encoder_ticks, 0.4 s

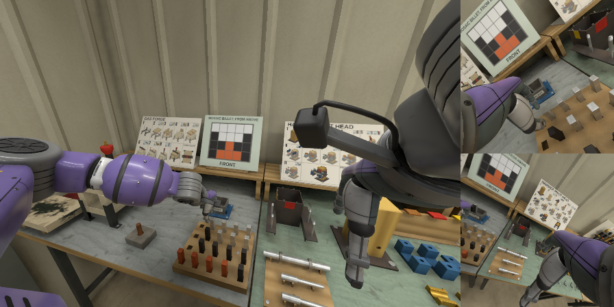R joints 151 29 -82 125 -93 97 -84, 408 -17 1103, 0 0 -100, 100 0 0, 96, tips 15 -12 123, 21 106 124, 4 106 125, -13 107 122. L joints -34 114 47 112 48 -55 79, 549 337 870, 4 6 -100, -96 -27 -6, 12, tips 15 -28 124, 15 -66 126, 6 -44 73, -10 -40 66. Torso joints 361. Base. Camera 187 46 1281, 82 46 -34, 49 -87 0
3765,2381,1116,3476,994,3155,1089,96,15,-12,123,21,106,124,4,106,125,-13,107,122,1665,3343,2581,3327,2595,1428,2944,12,15,-28,124,15,-66,126,6,-44,73,-10,-40,66,361,0,0,2048

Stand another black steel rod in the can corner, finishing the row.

3766,2380,1116,3476,994,3156,1089,96,15,-12,123,21,106,124,4,106,125,-13,107,122,1633,3314,2566,3384,2528,1434,3021,11,15,-30,124,15,-64,126,6,-44,74,-10,-40,66,361,0,0,2048
